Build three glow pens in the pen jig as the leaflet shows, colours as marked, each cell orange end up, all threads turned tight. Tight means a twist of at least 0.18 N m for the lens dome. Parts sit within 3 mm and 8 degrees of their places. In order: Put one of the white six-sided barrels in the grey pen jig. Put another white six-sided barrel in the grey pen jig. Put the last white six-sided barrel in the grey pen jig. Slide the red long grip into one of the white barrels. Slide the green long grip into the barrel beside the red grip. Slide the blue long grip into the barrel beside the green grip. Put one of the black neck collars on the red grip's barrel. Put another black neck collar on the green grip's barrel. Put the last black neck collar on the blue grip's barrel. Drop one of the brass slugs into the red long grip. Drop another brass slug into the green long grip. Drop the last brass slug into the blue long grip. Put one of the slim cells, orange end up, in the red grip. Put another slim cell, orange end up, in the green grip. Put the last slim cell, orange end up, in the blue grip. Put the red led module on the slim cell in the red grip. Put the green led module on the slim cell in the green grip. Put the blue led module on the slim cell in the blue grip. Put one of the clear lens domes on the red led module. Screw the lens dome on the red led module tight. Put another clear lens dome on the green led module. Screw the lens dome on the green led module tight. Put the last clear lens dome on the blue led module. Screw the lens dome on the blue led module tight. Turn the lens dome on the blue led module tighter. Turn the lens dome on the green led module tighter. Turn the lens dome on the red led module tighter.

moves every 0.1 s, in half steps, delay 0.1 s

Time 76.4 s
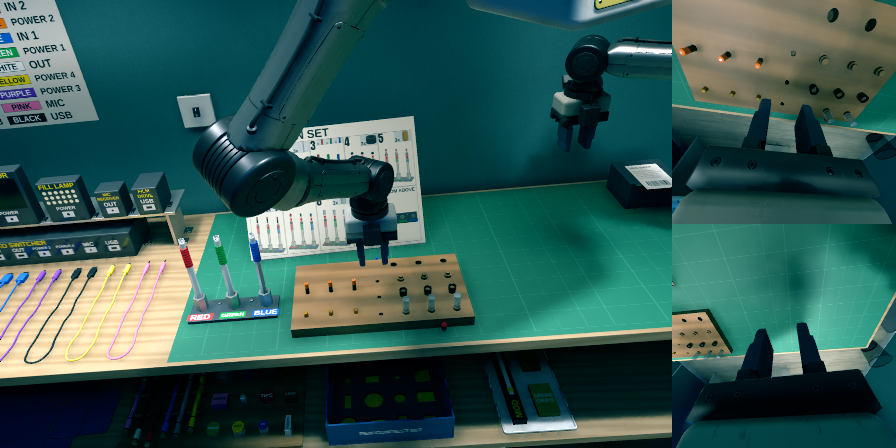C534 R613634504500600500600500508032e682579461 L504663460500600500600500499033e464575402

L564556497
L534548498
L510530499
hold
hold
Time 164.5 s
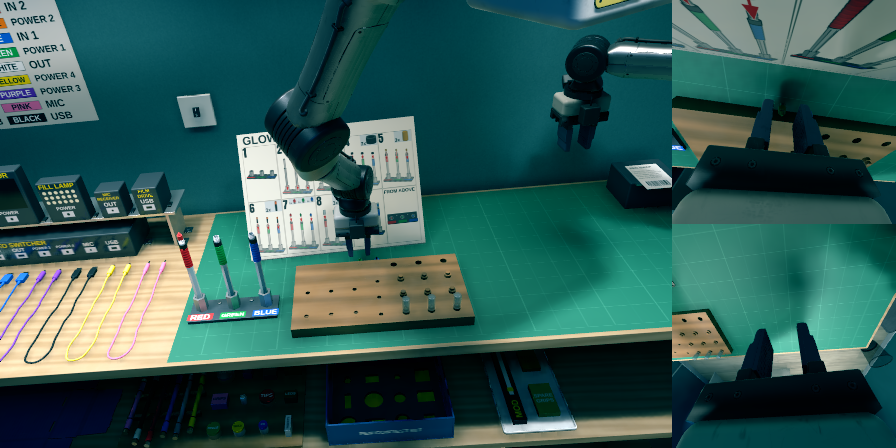C534 R613634504500600500600500508032e682579461 L497684496500600500600500500027e482581439

L499526501
L501532501
L500526503
L500516500
hold
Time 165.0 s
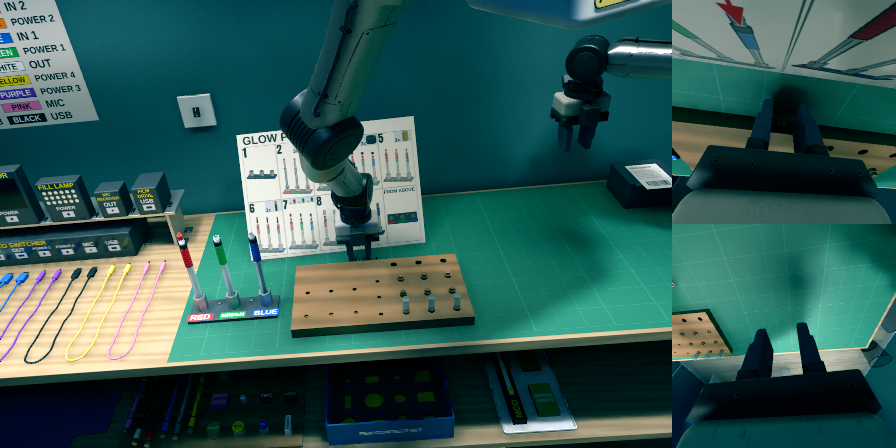C534 R613634504500600500600500508032e682579461 L497690496500600500600500500027e488583442

hold
hold
L499498501500500500481
hold
L500500500
hold
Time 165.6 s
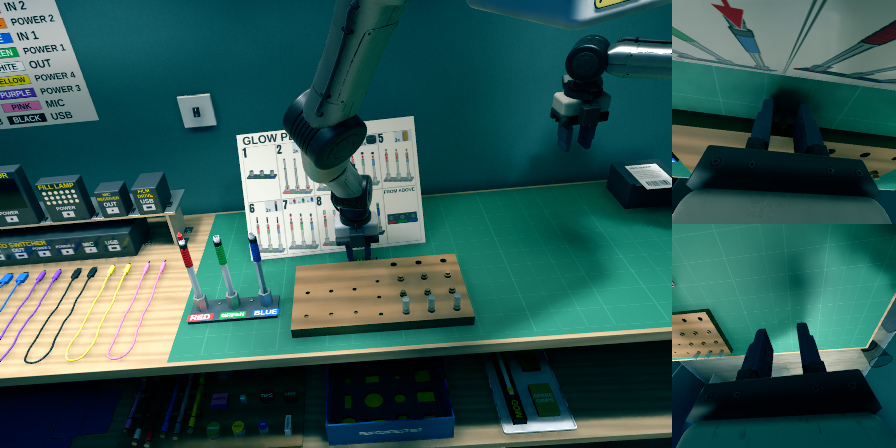C534 R613634504500600500600500508032e682579461 L497690496500600500600500500025e488583443

hold
hold
L500486500
L500462500
L486438494e430476468
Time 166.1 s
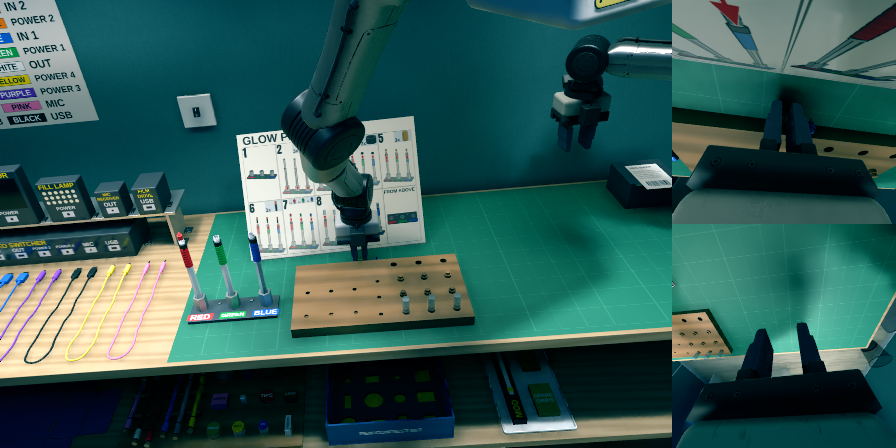C534 R613634504500600500600500508032e682579461 L497688496500600500600500500010e488583442

L464422485
L441420476
L428426469
L423430466
L420432466
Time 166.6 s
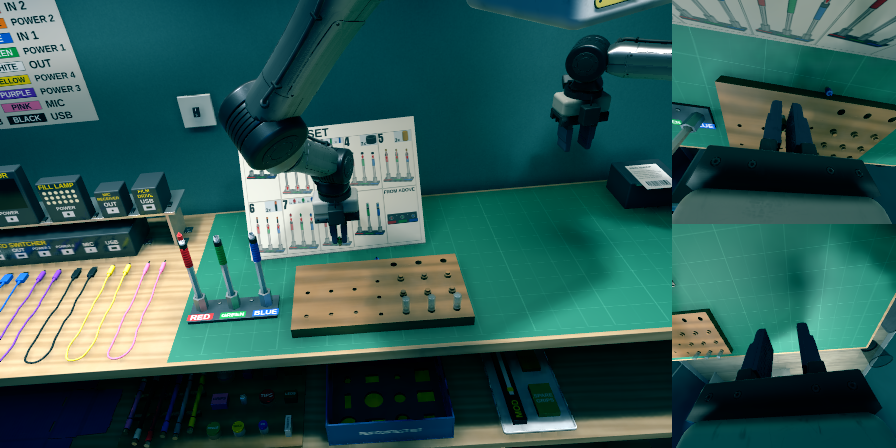C534 R613634504500600500600500508032e682579461 L487671492500600500600500500010e467575431

L417432466
L419432467
L419432467e443442455
L420432466e447440457
L420434466
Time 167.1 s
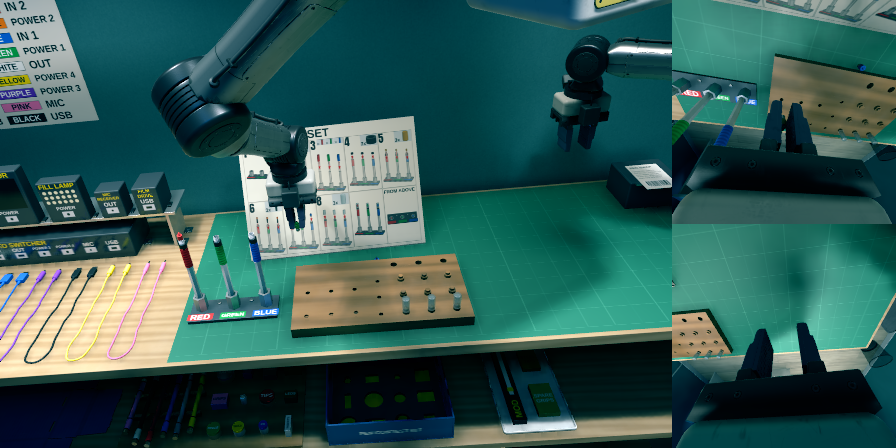C534 R613634504500600500600500508032e682579461 L466654484500600500600500500010e451561418

L420434466
L419440464
L410450461
L406470460
L403488460
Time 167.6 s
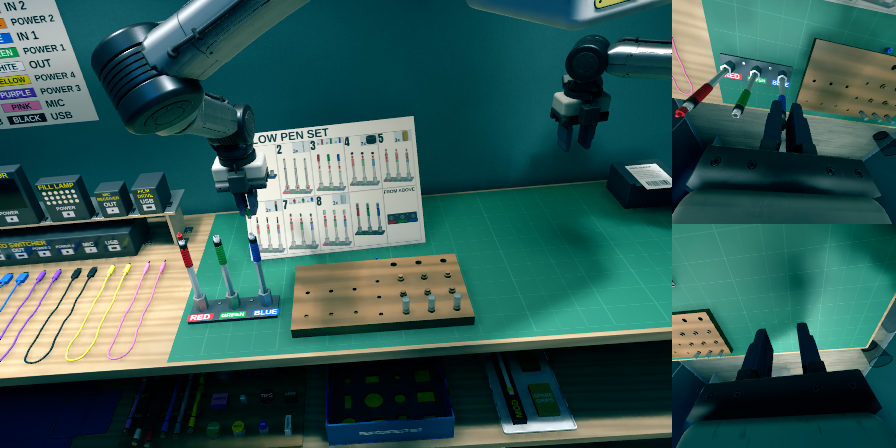C534 R613634504500600500600500508032e682579461 L442637474500600500600500500010e441547407

L421508467
L451528478
L480532491
L496518499
hold
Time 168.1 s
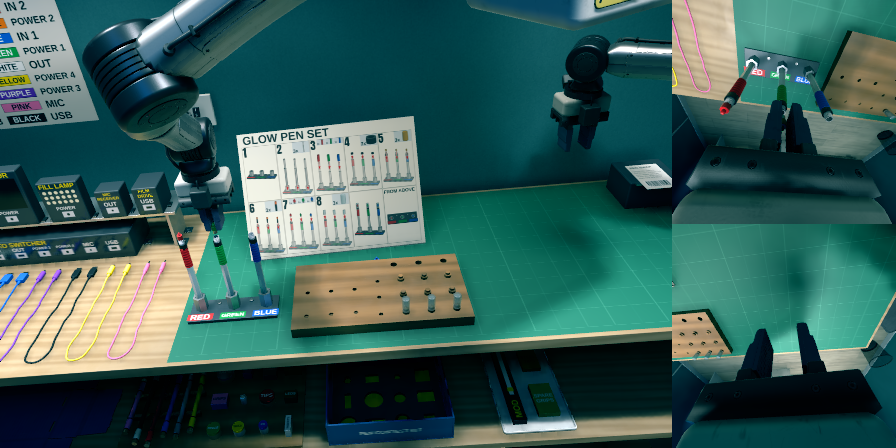C534 R613634504500600500600500508032e682579461 L428641469501600500600499500010e440546404

hold
hold
L500502500
L500506500
L500510500
L500512500
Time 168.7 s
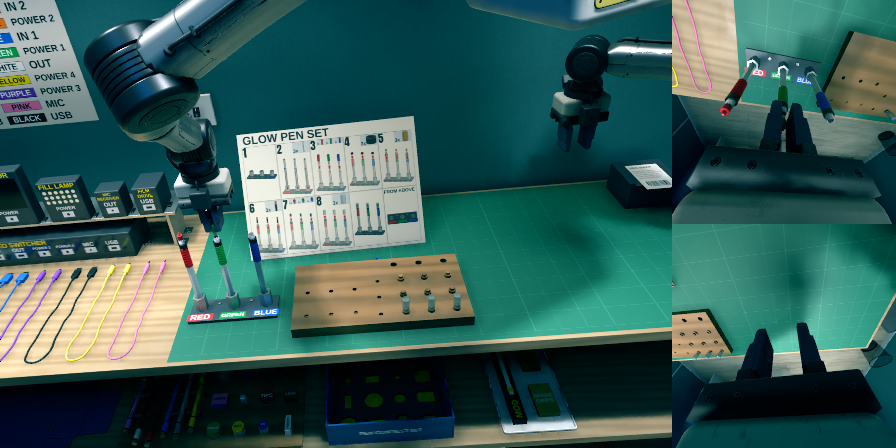C534 R613634504500600500600500508032e682579461 L428641469500600500600500500010e440546405

L500512500
L500512500
L501510499
L501506499
L500502500
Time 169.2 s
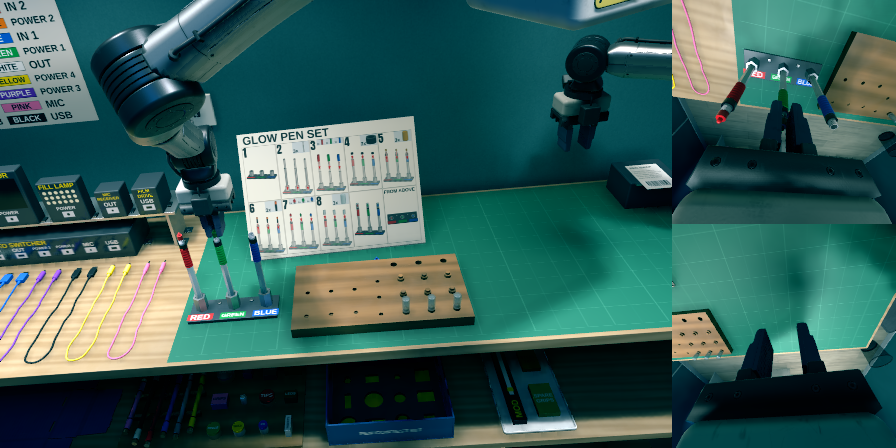C534 R613634504500600500600500508032e682579461 L428644469500600500600500500010e441548406

hold
hold
L500502500500500500517
hold
hold
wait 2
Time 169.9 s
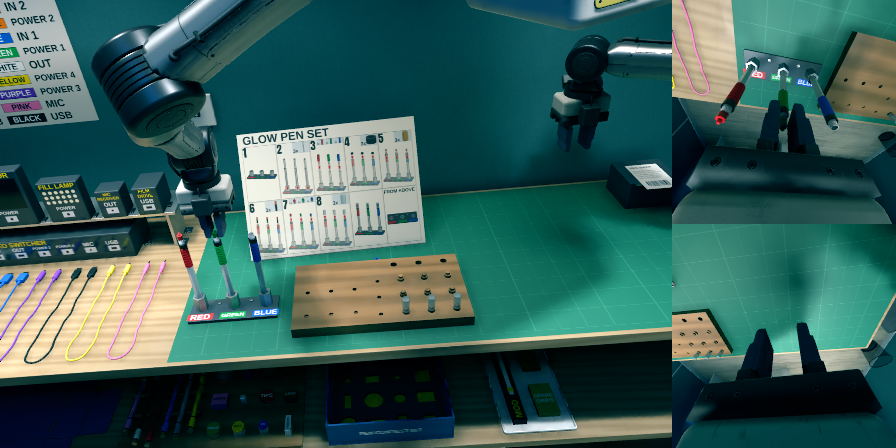C534 R613634504500600500600500508032e682579461 L428644469500600500600500500014e441548406

hold
L500496500
L504474501
L514452506e485468484
L545458518e489478494
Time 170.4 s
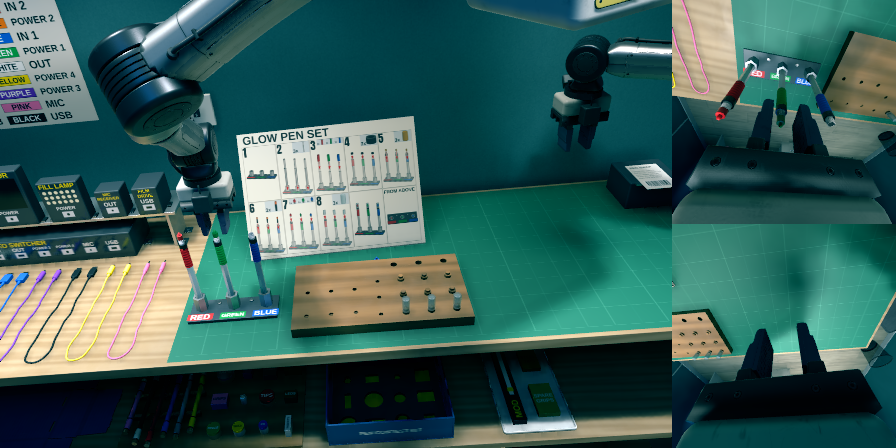C534 R613634504500600500600500508032e682579461 L428643469500600500600500500027e441547405

L581480530
L605506540
L605522540
L598540536
L594554534
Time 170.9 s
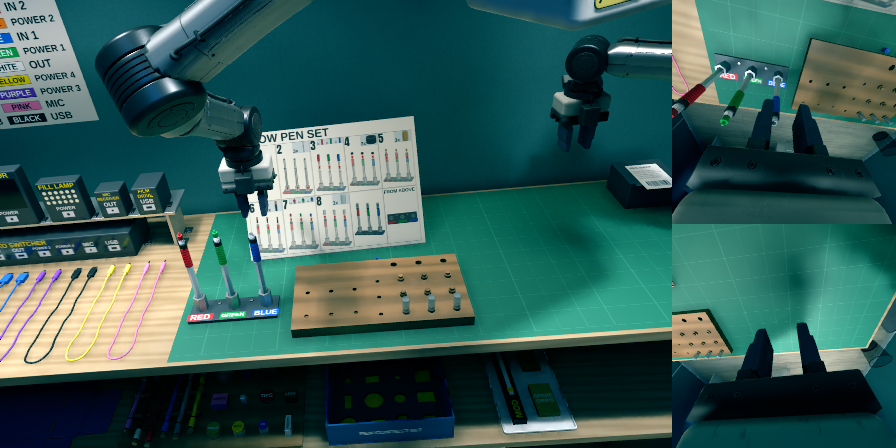C534 R613634504500600500600500508032e682579461 L448639476500600500600500500027e441548408

L590562533
L588562534
L588564531e546554548
L588564531501500501500e551552551
L587564533
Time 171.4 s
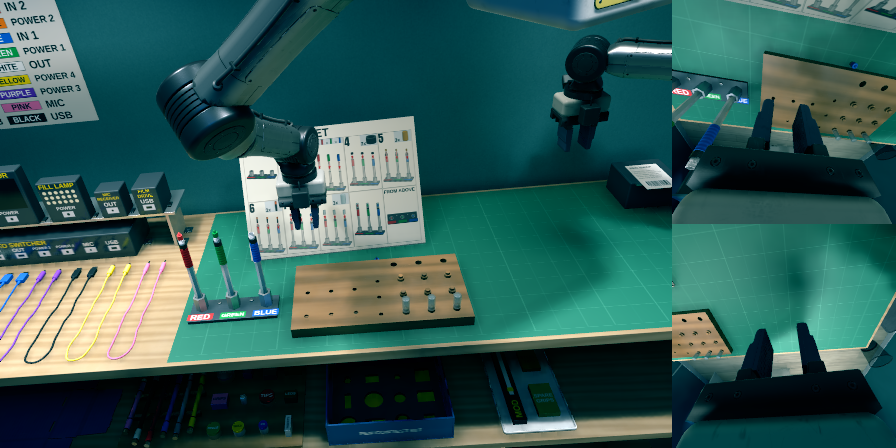C534 R613634504500600500600500508032e682579461 L473656485500600500600500500027e452563419

L587564533
L587564533
L587564533
L587564533
L583562531
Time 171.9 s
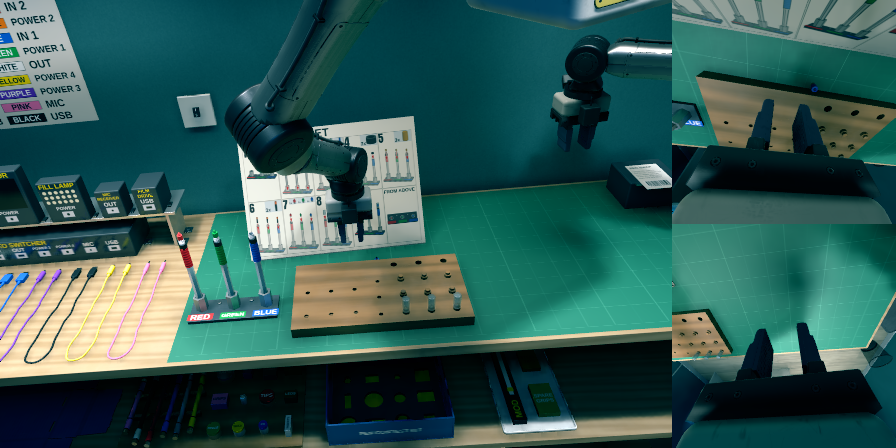C534 R613634504500600500600500508032e682579461 L496673493500600500600500500027e469576431

L558556520
L531546509
L508528503
hold
hold
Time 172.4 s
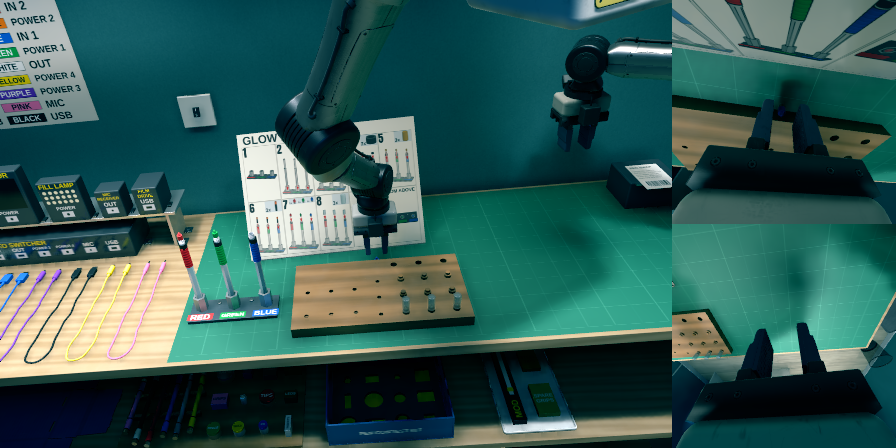C534 R613634504500600500600500508032e682579461 L507684496500600500600500500027e486583439

hold
L499514501
L499526501
L500532500
L500526500
L499516501
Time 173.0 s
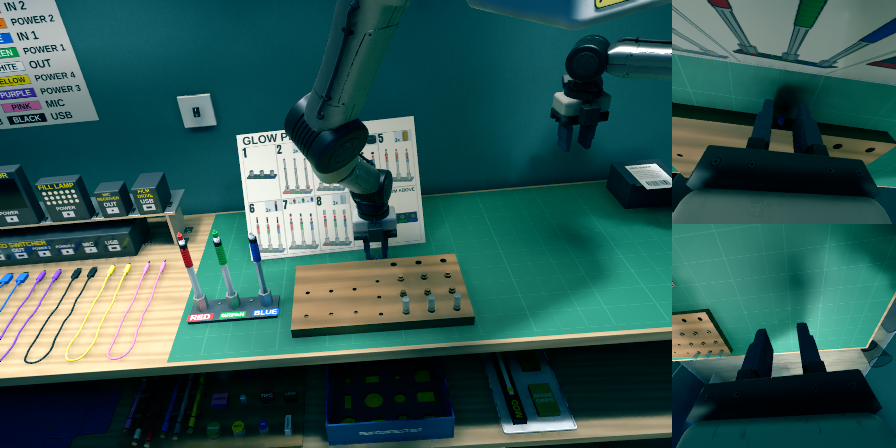C534 R613634504500600500600500508032e682579461 L507688496500600500600500500027e490584441

hold
hold
hold
L500500500500500500482
hold
hold
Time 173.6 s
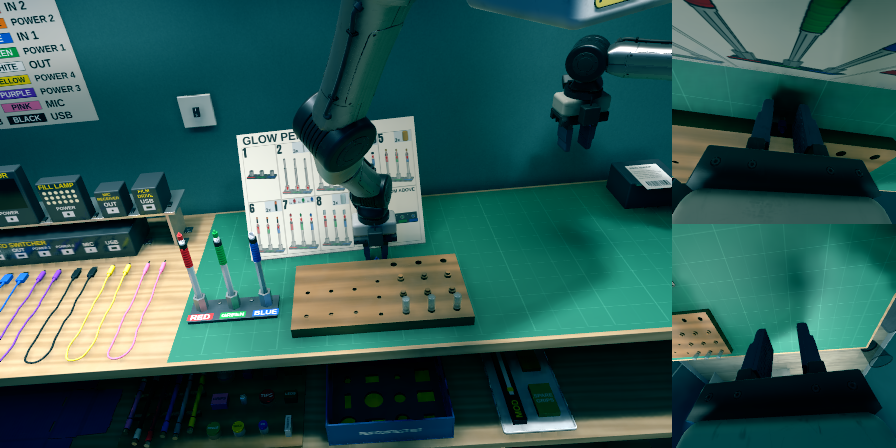C534 R613634504500600500600500508032e682579461 L506690496500600500600500500027e492584443

hold
hold
hold
L500484500
L500460500500500500497e454488484
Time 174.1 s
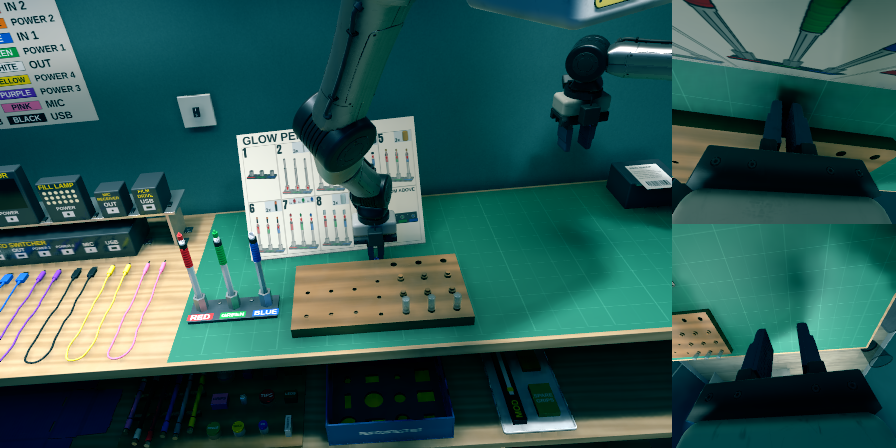C534 R613634504500600500600500508032e682579461 L506690496500600500600500500010e492584443

L485438493e430478470
L461426482
L438424471
L423432463
L416438462
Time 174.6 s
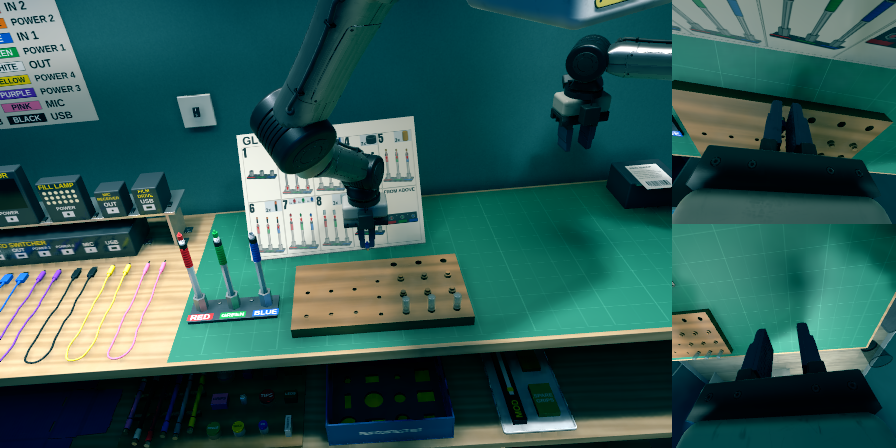C534 R613634504500600500600500508032e682578461 L500675493499600500600501500010e475579434

L414440460
L413438462
L414438460e433444451
L414440460
L414440460
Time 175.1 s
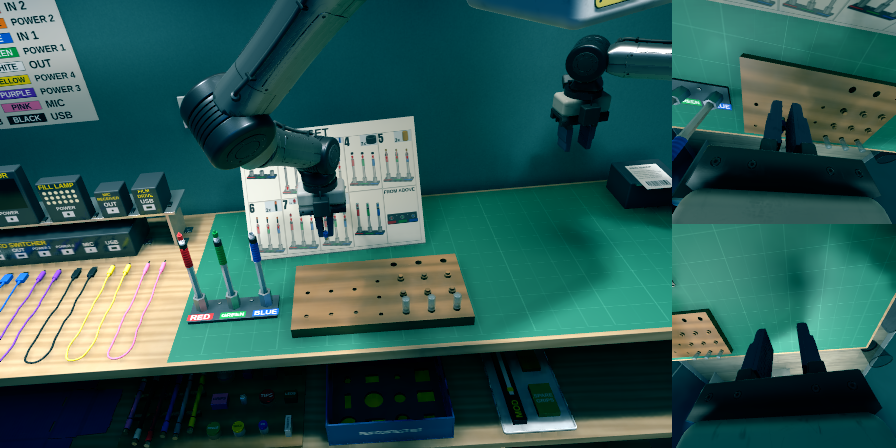C534 R613634504500600500600500508032e682579461 L478659484500600500600500500010e456567420

L414440460
L414440460
L416440462
L416440462
L430460468
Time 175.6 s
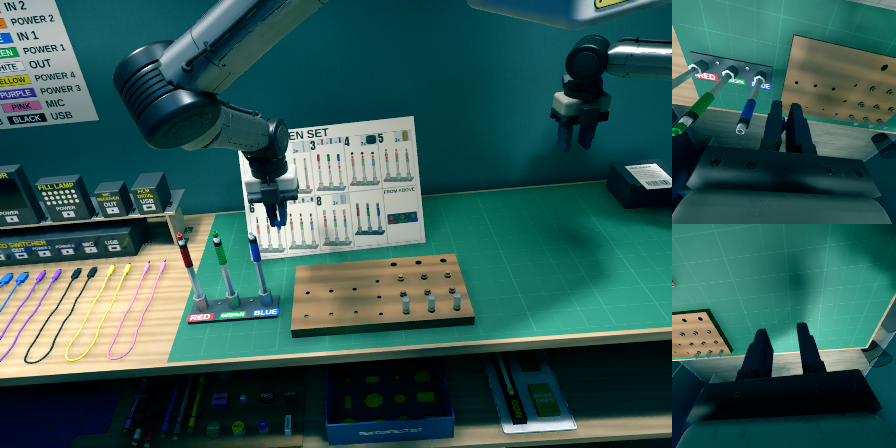C534 R613634504500600500600500508032e682579461 L458645475500600500600500500010e443552407

L454496478
L478518488
hold
L497504500
hold
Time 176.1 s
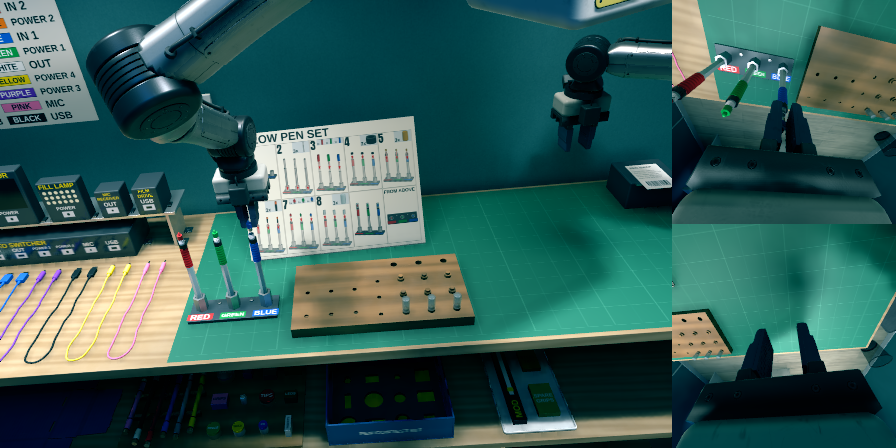C534 R613634504500600500600500508032e682579461 L445641469500600500600500500010e441547403

hold
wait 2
L500502500
L501506501
L501510501
L501512499
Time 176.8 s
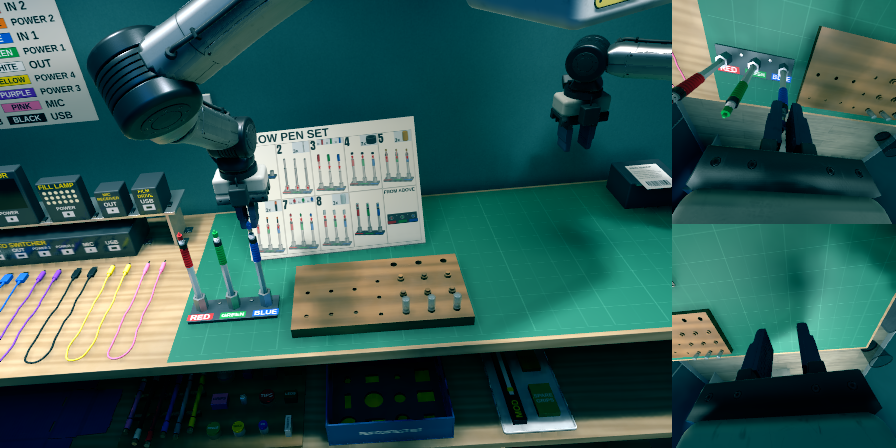C534 R613634504500600500600500508032e682579461 L445641469500600500600500500010e441547403

L501512499
L500512500
L501510501
hold
hold
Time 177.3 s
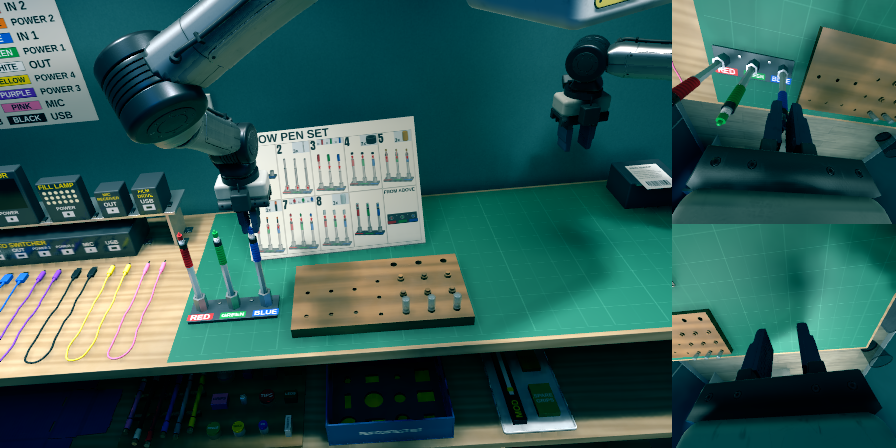C534 R613634504500600500600500508032e682579461 L446644470500600500600500500010e442549404

hold
L499500499500500500523
hold
hold
hold
hold
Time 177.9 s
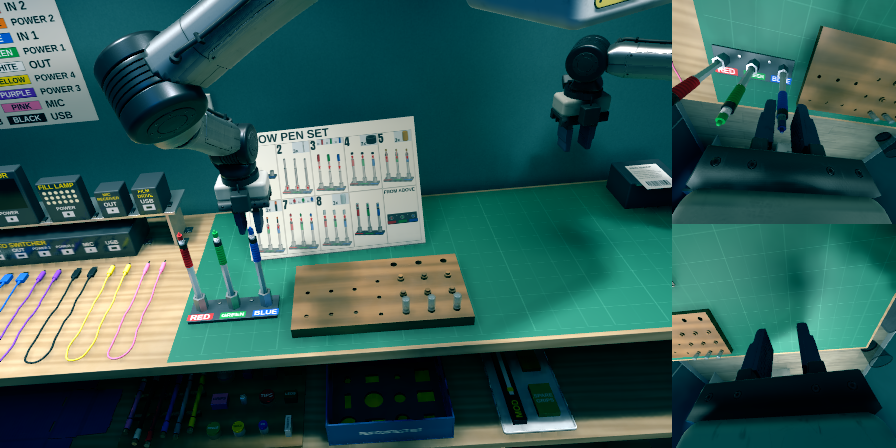C534 R613634504500600500600500508032e682579461 L445644469500600500600500500022e442549404

hold
L501496501
L504474499500498500500
L513454496500496500500
L547458485500490500500e489476480
L585482476500482500500
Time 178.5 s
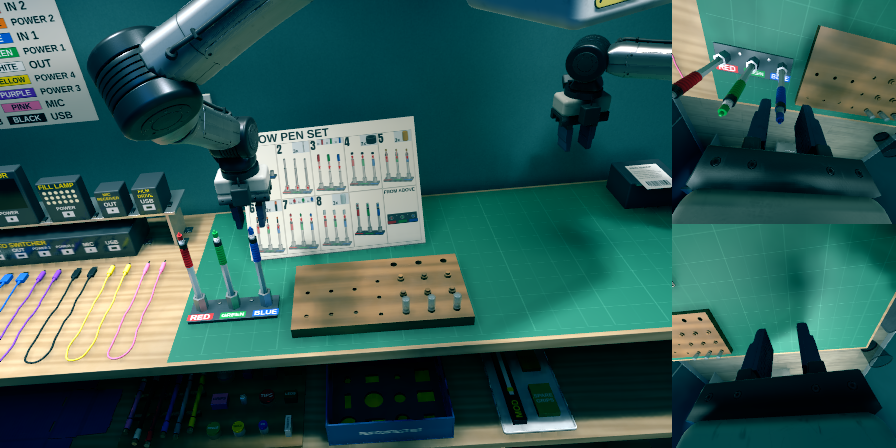C534 R613634504500600500600500508032e682579461 L447640469500600500600500501033e441547402

L607508470499478499500
L607524470499476499500
L601538472500476500500
L598550472501478499500
L597558471501478499500
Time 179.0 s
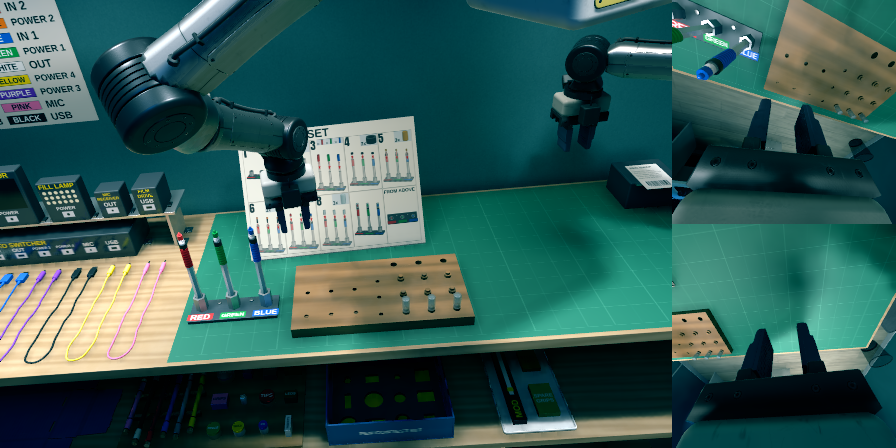C534 R613634504500600500600500508032e682579461 L470641462500600500598500520033e444551399

L594560471500478500500
L595558472500476500500
L594558474500476500500
L594558474500478500500
L592558472500478500500
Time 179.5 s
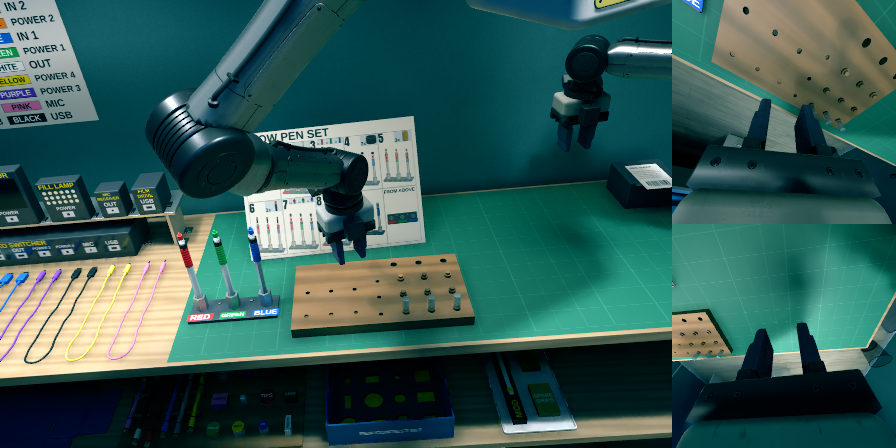C534 R613634504500600500600500508032e682579461 L492655455500600500593500537033e455566397

L592558472500478500500e564554497
L588556473500478500500e564550500
L563552481500484500500
L534546489
L510530496500498500500
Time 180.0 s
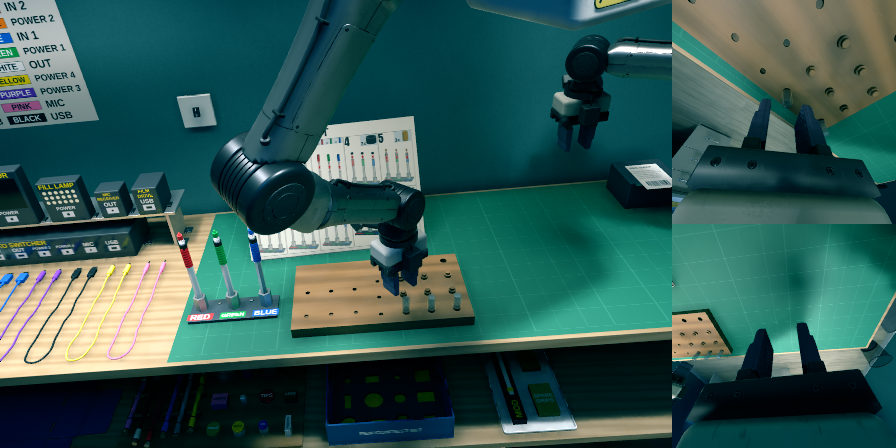C534 R613634504500600500600500508032e682579461 L517671447500600500583500556033e471579396

hold
hold
hold
L499516501
L499532501
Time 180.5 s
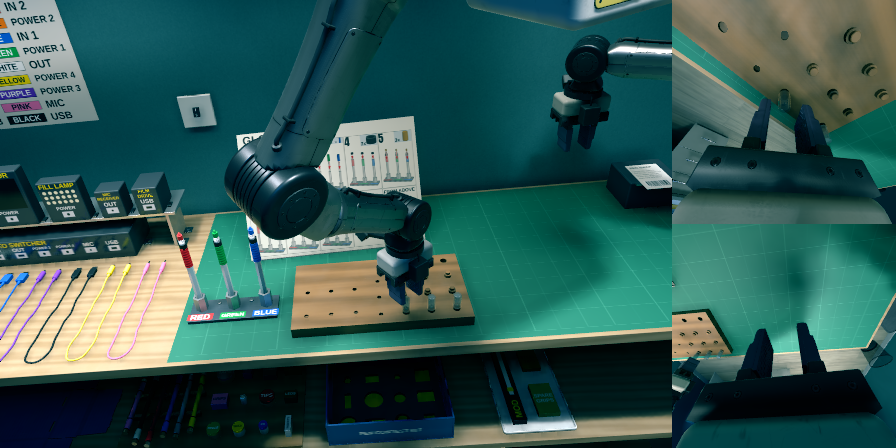C534 R613634504500600500600500508032e682579461 L518675446500600500583500556033e474581397

L500536503
L501530501
L499518501
hold
hold
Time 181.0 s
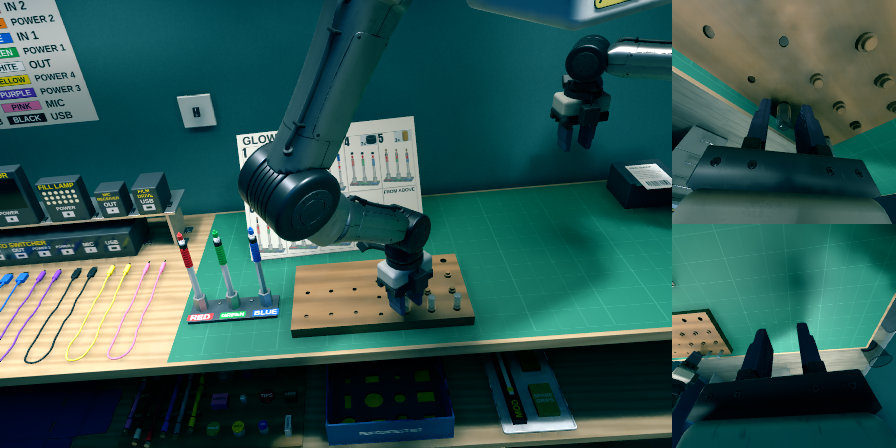C534 R613634504500600500600500508032e682579461 L518682447500600500583500556033e478584399

hold
L500500500500500500480
hold
hold
hold
hold
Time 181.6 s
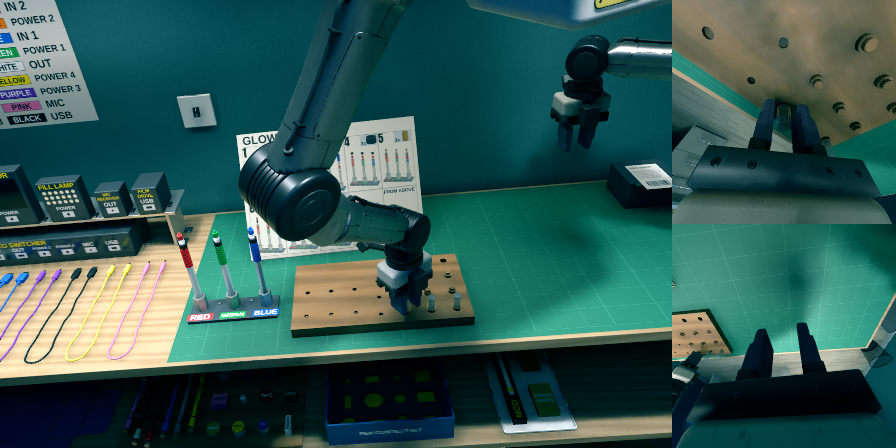C534 R613634504500600500600500508032e682579461 L518682447500600500583500556020e477584399

hold
L496486499500498500500
L489464500500494500496
L469450499500486500500
L443454499500474500500e457468478
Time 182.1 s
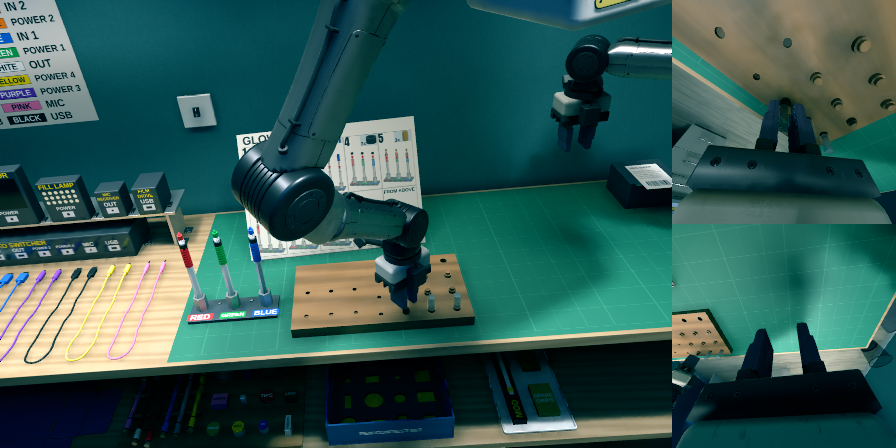C534 R613634504500600500600500508032e682579461 L516678447500600500581500559016e476582397

L425460500500464500500
L418462501500460500500
L419464500500462500500
L419464500500462500500
L419464500500462500500
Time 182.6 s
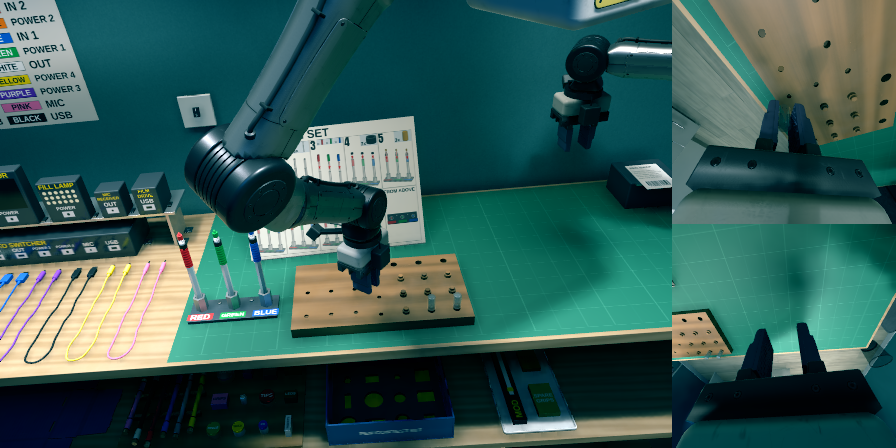C534 R613634504500600500600500508032e682579461 L499668447500600500562500579016e465574391

L419464500500462500500
L421464498500462500500
L422464500500462500500e466460485
L421464501500462500500e468460489
L419464503500462500500e471462490
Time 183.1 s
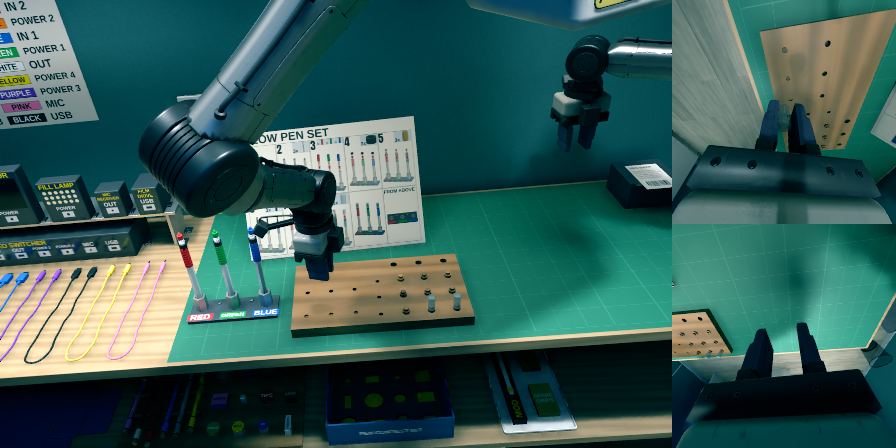C534 R613634504500600500600500508032e682579461 L477658448500600500528500596016e456564386

L419464500500460500500e473462487
L419464500500462500500
L419464500500462500500
L419464500500462500500
L419464500500462500500
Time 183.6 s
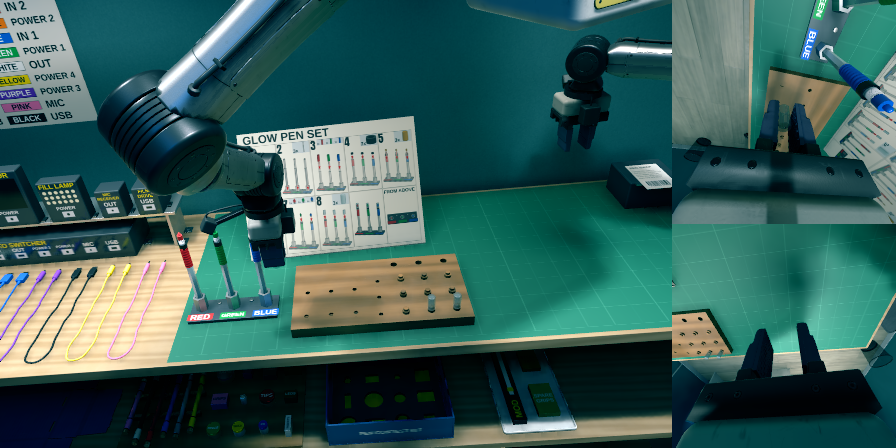C534 R613634504500600500600500508032e682579461 L458649448500600500498500600016e449554383

L419464500500462500500
L422464506499462501500
L422466511499462501500
L423470521501462501500
L426474530501462501500
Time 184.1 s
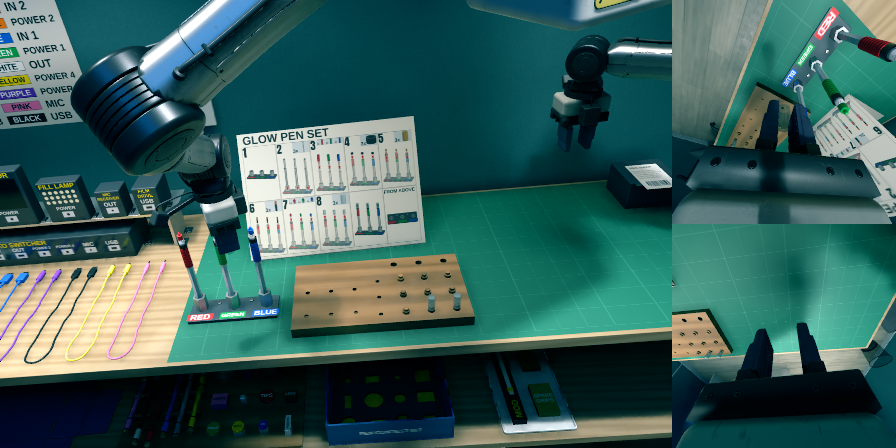C534 R613634504500600500600500508032e682579461 L436639450500600500461500592016e445548383

L429476538500462500500
L430478545500462500500
L428478547500462500500
L430480545500462500500
L441494540500468503500
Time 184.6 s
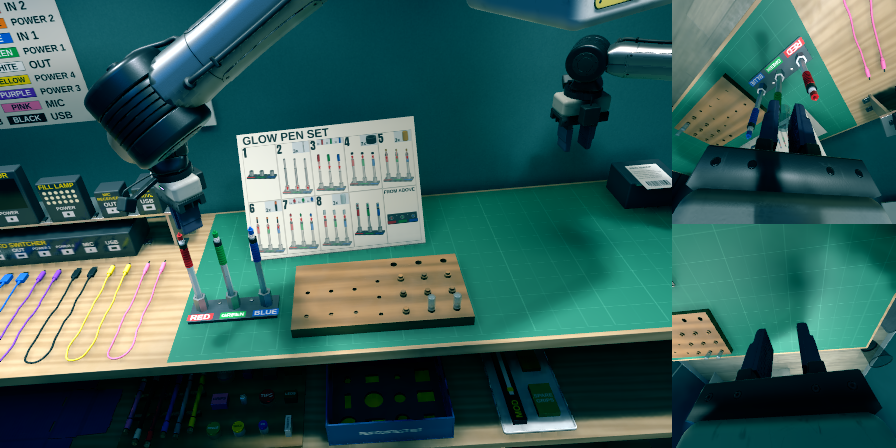C534 R613634504500600500600500508032e682579461 L419634459500600500435500576016e444550391

L463518525500480503500
L484528510500492500500
L494518503500498500500
hold
hold
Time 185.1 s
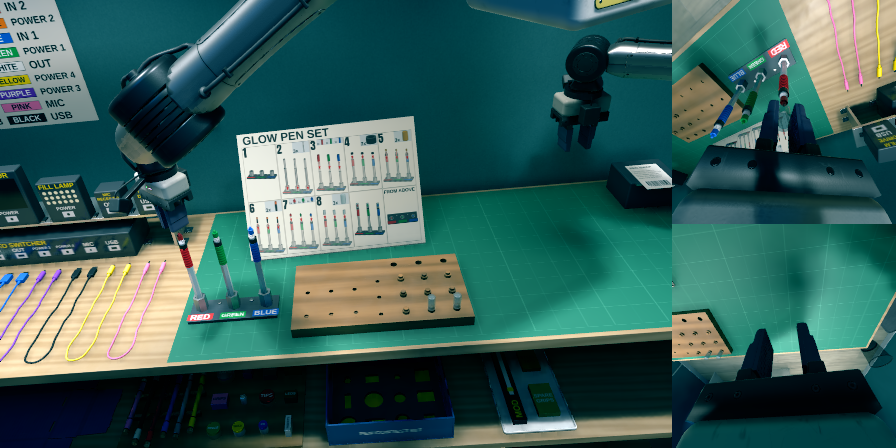C534 R613634504500600500600500508032e682579461 L410636465500600500423500564016e446555401

hold
L501502499
L501506499
L501510499
L501512499
L500512500
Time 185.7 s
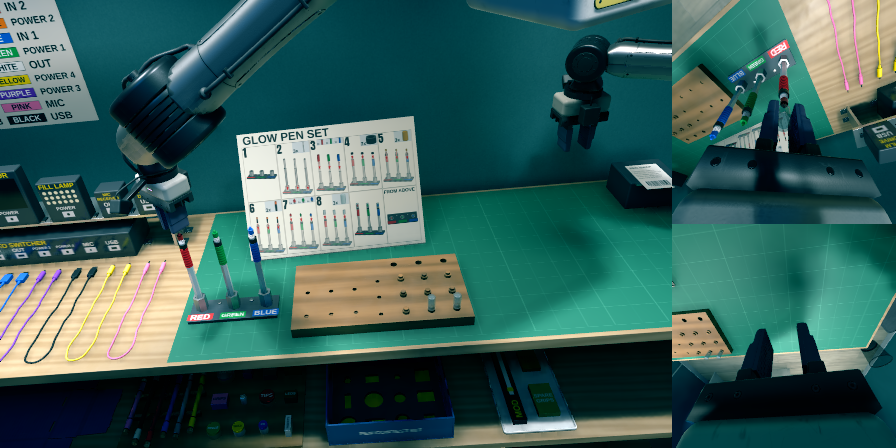C534 R613634504500600500600500508032e682579461 L410637465500600500423500564016e446555401

L500512500
L500510500e498500507
L500512500
L500512500
L501512501
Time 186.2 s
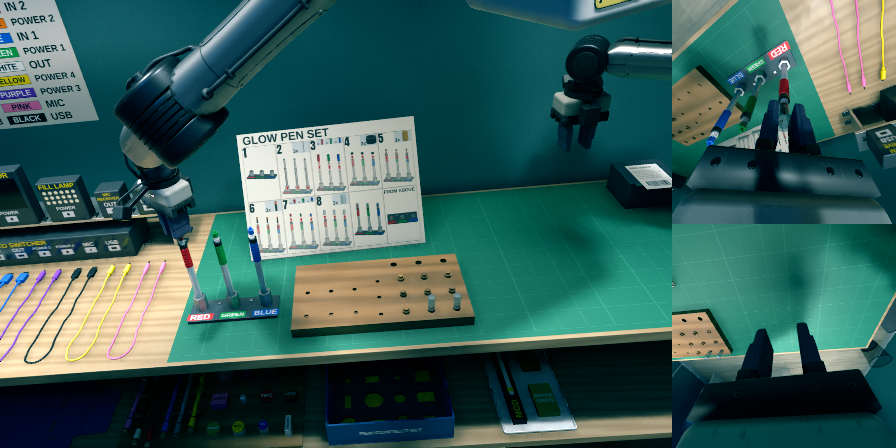C534 R613634504500600500600500508032e682579461 L410640465500600500423500564016e447556402

L500512500
L499512499
L500510500
L500506500
hold
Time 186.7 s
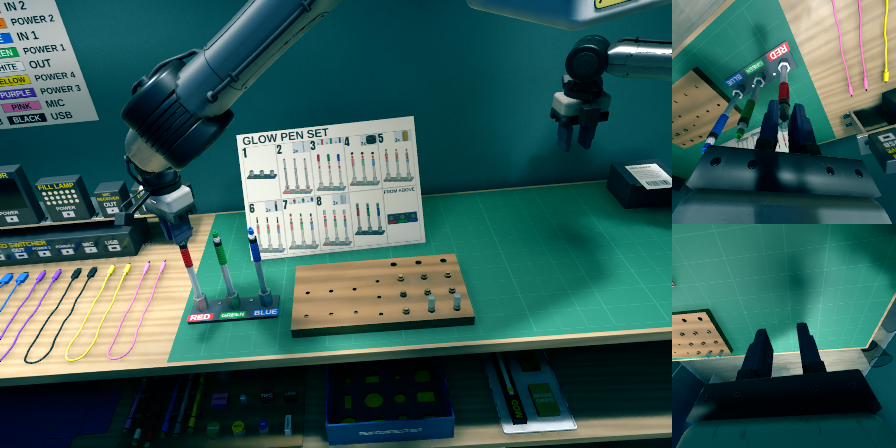C534 R613634504500600500600500508032e682579461 L410643465500600500423500564016e448558404

hold
hold
L500502500500528500500
L500502500500560500500
L500502500500590500500
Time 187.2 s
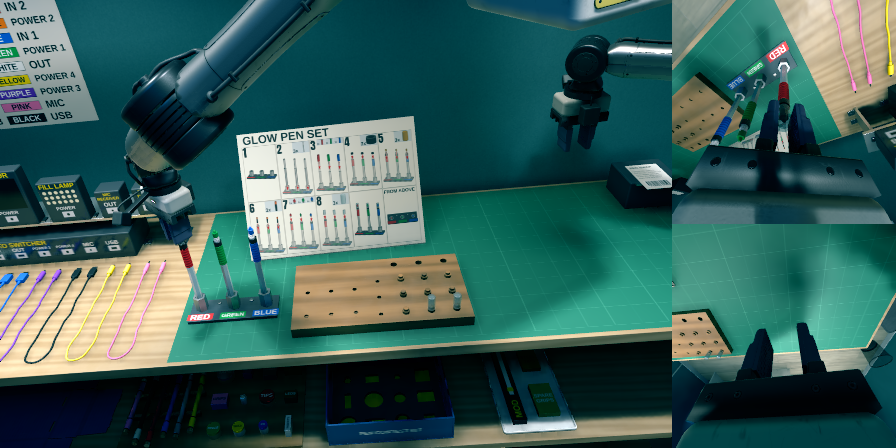C534 R613634504500600500600500508032e682579461 L410643465500600500428500569016e448558404

L501502499500606500500
L501502499500612500500
L501502499500614500500
L500502500500614500500e490486507
L500502500500614500500
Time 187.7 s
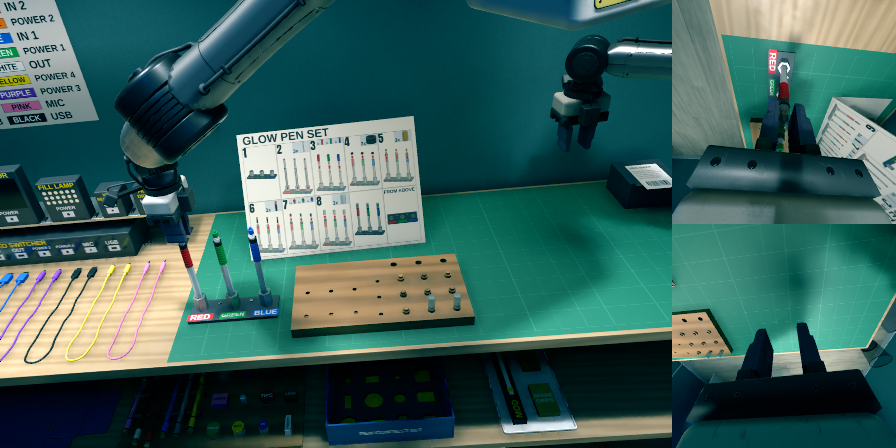C534 R613634504500600500600500508032e682579461 L410644465500600500519500598016e446556404

L501502499500614500500
L501502499500614500500
L501502499499614501500
L500502500497614500500
L501502499497614500500
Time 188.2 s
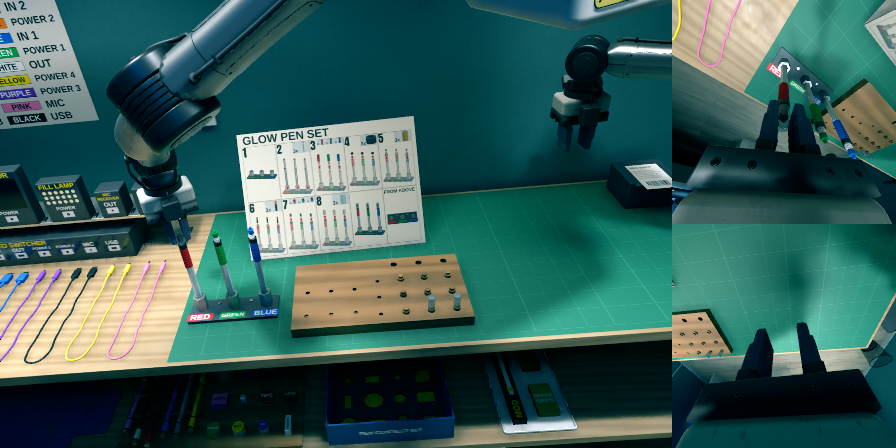C534 R613634504500600500600500508032e682579461 L410644465500600501594500535016e444553405

L501502499500616500500
L500502497500614500500
L499502499500614500500e493490507
L500502500499614501500
L501502499499614501500
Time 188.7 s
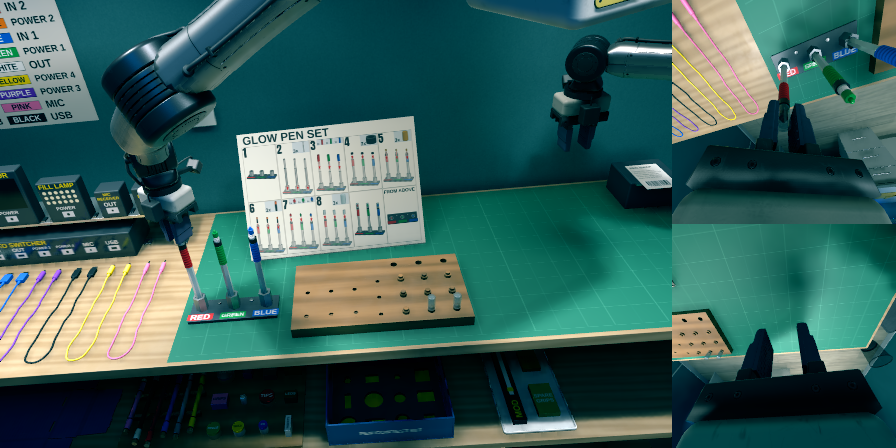C534 R613634504500600500600500508032e682579461 L410644465500600500579500439016e443551406

L501502499499616501500
L499502499500616500500
L499502499500614500500
L499502499500614500500
L500502500499614501500
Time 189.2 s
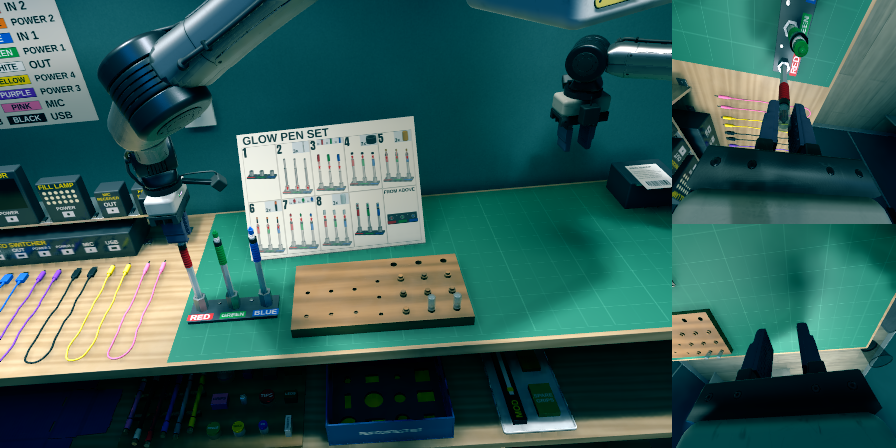C534 R613634504500600500600500508032e682579461 L410644465500600500500500400016e442550407

L500502500499612501500e494492508
L500502500500600500500
L499502499500580500500
L500502500500546500500
hold
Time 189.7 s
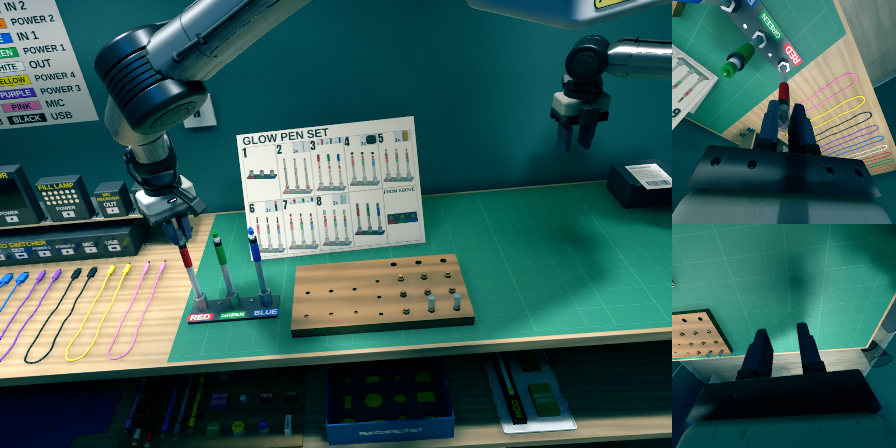C534 R613634504500600500600500508032e682579461 L410644465500600500419500442016e441548408

hold
L500502500499500501500
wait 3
L500502500500498500511
hold
hold
